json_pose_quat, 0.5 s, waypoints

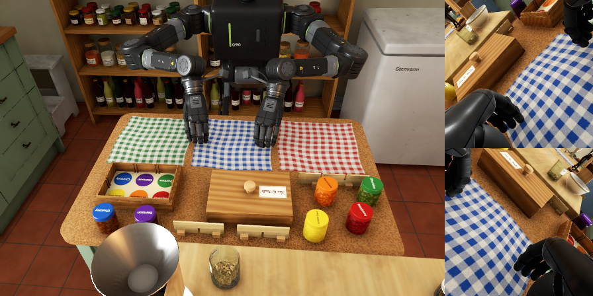R 610 -115 891, 0 -1 -100, 97 24 0, 45, tips 15 17 125, 21 77 126, 4 77 125, -12 78 122, -28 82 109. L 612 81 889, 0 0 -100, -96 29 0, 45, tips 15 -17 124, 21 -77 125, 4 -77 125, -12 -78 122, -27 -80 109. Base. Camera 1469 63 1590, -75 -10 -66, -10 99 -3
{"right": {"position": [0.610, -0.115, 0.891], "rotation": [0.002, 0.618, 0.786, -0.002], "gripper": 0.045, "thumb": [0.015, 0.017, 0.125], "index": [0.021, 0.077, 0.126], "middle": [0.004, 0.077, 0.125], "ring": [-0.012, 0.078, 0.122], "little": [-0.028, 0.082, 0.109]}, "left": {"position": [0.612, 0.081, 0.889], "rotation": [0.000, 0.597, -0.802, -0.002], "gripper": 0.045, "thumb": [0.015, -0.017, 0.124], "index": [0.021, -0.077, 0.125], "middle": [0.004, -0.077, 0.125], "ring": [-0.012, -0.078, 0.122], "little": [-0.027, -0.080, 0.109]}, "base": [0.000, 0.000, 0.000]}

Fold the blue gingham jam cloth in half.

{"right": {"position": [0.609, -0.116, 0.875], "index": [0.021, 0.076, 0.126], "middle": [0.004, 0.076, 0.125], "little": [-0.027, 0.080, 0.109]}, "left": {"position": [0.613, 0.082, 0.874]}}
